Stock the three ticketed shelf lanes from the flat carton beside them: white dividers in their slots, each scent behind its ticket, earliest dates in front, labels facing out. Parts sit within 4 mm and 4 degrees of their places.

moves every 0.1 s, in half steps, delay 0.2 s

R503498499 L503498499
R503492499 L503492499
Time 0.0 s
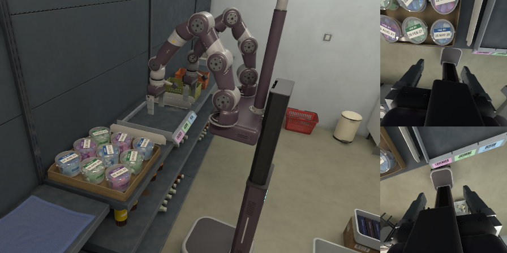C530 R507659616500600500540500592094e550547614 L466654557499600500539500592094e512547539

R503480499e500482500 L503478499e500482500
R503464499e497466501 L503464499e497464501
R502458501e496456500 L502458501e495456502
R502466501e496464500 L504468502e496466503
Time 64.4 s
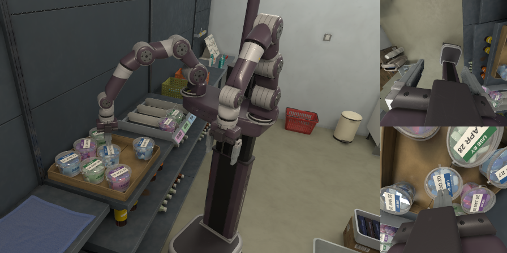C530 R411695536500600500407500464003e453585554 L537646454500600500420500560094e566539494

R502444501
R504410502500504500500
R508386511500508500500
R518396545500512500500
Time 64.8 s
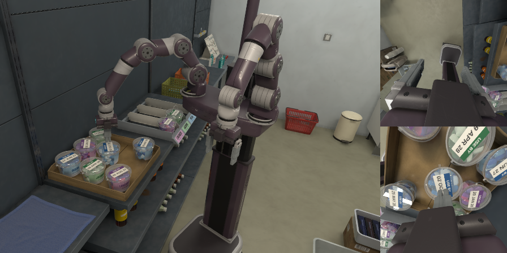C530 R411686536500600500406500465003e456578555 L537646454500600500420500560094e566539494

R532426585501514498500
R543460617501514498500
R546484632501514498500
R548496633501514498500
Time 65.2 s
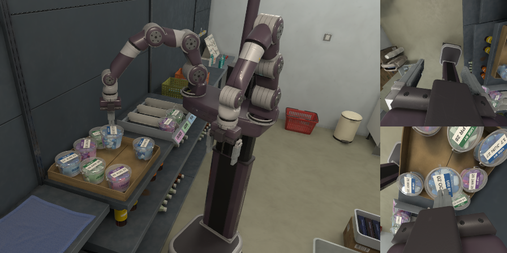C530 R416670551499600499404499473003e464563566 L538646454500600500420500560094e566539494

R548498633501512498500
R548496633503512499500
R550496634503514499500
R551496632501514498500
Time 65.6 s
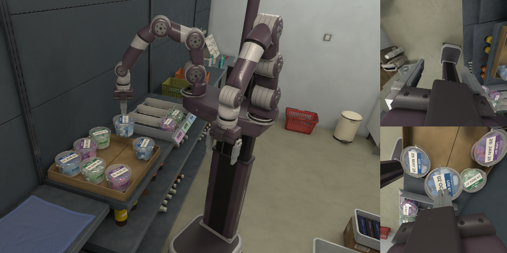C530 R425670579500600499402500482003e469558580 L537646454500600500420500560094e566539494

R550498634500514500500
R548498633502512501500
R550498634503514499500
R548496633501514498500
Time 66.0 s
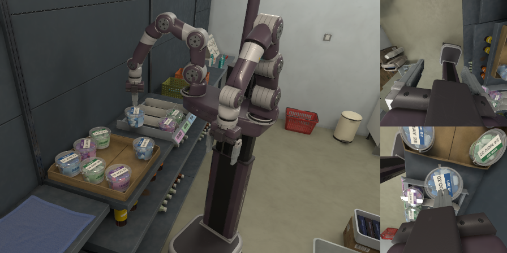C530 R435670607499600499400499492003e474557593 L537646454499600500420500560094e566539494

R548496633501514498500
R548498633503512499500
R548498633502512501500e522522564 Le500498500
R550498634502514501500
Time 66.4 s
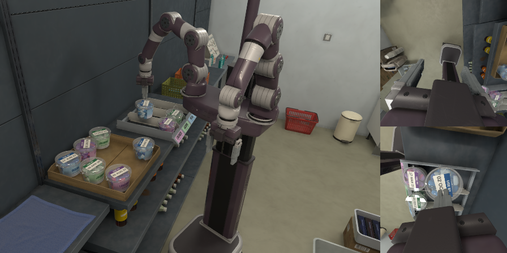C530 R445670635500600499400500501003e478559607 L537646454499600500420500560094e566539494

R550498634503514499500
R550498634503514499500
R548498633503514499500
R548498633503514499500
